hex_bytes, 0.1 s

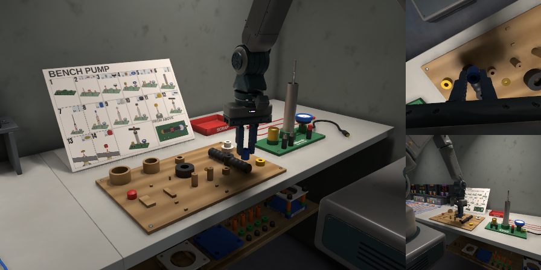R 109 311 745, 0 100 0, -95 0 -30, 21. Base. Camera 386, 0 34 94, 100 0 0

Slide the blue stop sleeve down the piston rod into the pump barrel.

76D7467537FD8017BADA4800800800
